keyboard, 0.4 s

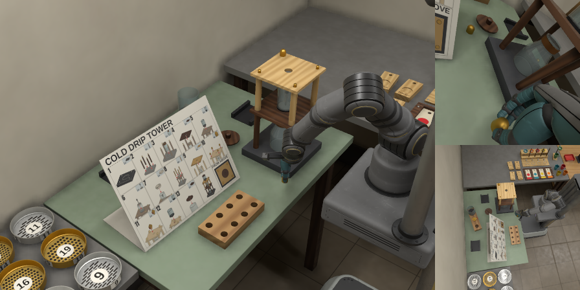R 202 1163 1263, -3 98 -17, 14 17 97, 12, tips 13 27 104, 20 52 105, 5 51 105. Base. Camera 1237, 0 63 77, 100 1 0

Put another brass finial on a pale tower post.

> d1 r91 s1 q3 x12 thumb -1 -7 3 index 1 5 2 middle 0 5 2
